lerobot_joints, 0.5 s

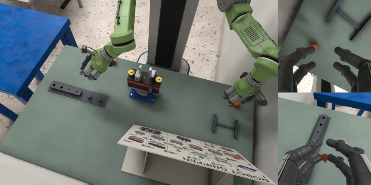R joints -15 -12 66 34 104 105 -36, 547 -249 921, 20 -65 -73, -95 -32 2, 6, tips 19 -11 147, 18 11 147, -18 13 147, -18 -13 147. L joints 26 -11 59 47 141 118 -123, 463 385 874, 0 -1 -100, 54 -84 1, 38, tips 18 27 147, 18 -27 146, -18 -27 147, -18 27 147. Torso joints 797. Base. Camera 933 111 1603, -46 -15 -88, -30 95 -1
{"right_j1.pos": -15.0, "right_j2.pos": -11.9, "right_j3.pos": 66.5, "right_j4.pos": 33.8, "right_j5.pos": 103.8, "right_j6.pos": 105.4, "right_j7.pos": -35.6, "right_grip.pos": 5, "right_thumb_x.pos": 18.7, "right_thumb_y.pos": -11.2, "right_thumb_z.pos": 146.6, "right_index_x.pos": 18.4, "right_index_y.pos": 11.1, "right_index_z.pos": 146.5, "right_middle_x.pos": -18.4, "right_middle_y.pos": 12.5, "right_middle_z.pos": 146.9, "right_ring_x.pos": -18.4, "right_ring_y.pos": -12.7, "right_ring_z.pos": 147.2, "left_j1.pos": 26.4, "left_j2.pos": -10.6, "left_j3.pos": 59.0, "left_j4.pos": 47.0, "left_j5.pos": 140.8, "left_j6.pos": 117.9, "left_j7.pos": -123.4, "left_grip.pos": 30, "left_thumb_x.pos": 18.1, "left_thumb_y.pos": 26.6, "left_thumb_z.pos": 146.9, "left_index_x.pos": 18.4, "left_index_y.pos": -26.9, "left_index_z.pos": 146.4, "left_middle_x.pos": -18.4, "left_middle_y.pos": -26.6, "left_middle_z.pos": 146.7, "left_ring_x.pos": -18.4, "left_ring_y.pos": 26.9, "left_ring_z.pos": 146.6, "t1.pos": 797.1, "forward.pos": 0.0, "left.pos": 0.0, "turn_left.pos": 0.0}

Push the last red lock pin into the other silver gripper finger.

{"right_j1.pos": -11.8, "right_j2.pos": -14.8, "right_j3.pos": 80.6, "right_j4.pos": 33.0, "right_j5.pos": 108.0, "right_j6.pos": 145.7, "right_j7.pos": -30.6, "right_grip.pos": 5, "right_thumb_x.pos": 18.7, "right_thumb_y.pos": -11.3, "right_thumb_z.pos": 146.7, "right_index_x.pos": 18.4, "right_index_y.pos": 11.3, "right_index_z.pos": 146.6, "right_middle_x.pos": -18.4, "right_middle_y.pos": 2.5, "right_middle_z.pos": 142.9, "right_ring_x.pos": -18.4, "right_ring_y.pos": -2.5, "right_ring_z.pos": 142.9, "left_j1.pos": 30.4, "left_j2.pos": -5.1, "left_j3.pos": 54.9, "left_j4.pos": 43.5, "left_j5.pos": 142.6, "left_j6.pos": 114.1, "left_j7.pos": -125.4, "left_grip.pos": 30, "left_thumb_x.pos": 18.1, "left_thumb_y.pos": 27.1, "left_thumb_z.pos": 146.4, "left_index_x.pos": 18.4, "left_index_y.pos": -27.2, "left_index_z.pos": 146.6, "left_middle_x.pos": -18.4, "left_middle_y.pos": -26.9, "left_middle_z.pos": 146.8, "left_ring_x.pos": -18.4, "left_ring_y.pos": 27.2, "left_ring_z.pos": 146.7, "t1.pos": 797.1, "forward.pos": 0.1, "left.pos": 0.0, "turn_left.pos": 0.0}
